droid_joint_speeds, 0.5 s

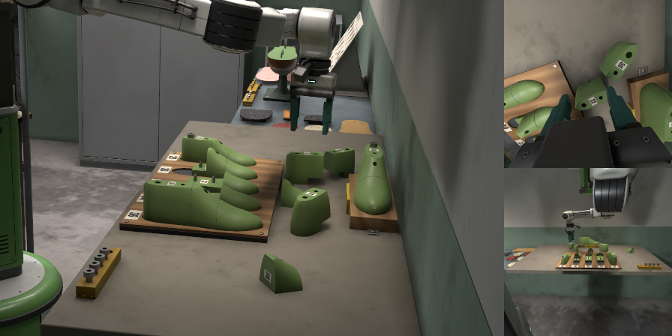R joints -32 81 -96 94 81 -85 -1, 508 548 117, 0 0 -100, 79 61 0, 60. Torso joints 474. Base. Camera 1746 -655 566, -73 61 -31, 63 78 5

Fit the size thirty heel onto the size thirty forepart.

[-0.42, -0.05, 0.09, -0.93, 0.03, 0.06, 0.70, 0.36, -0.002, 0.000, 0.000, 0.000]
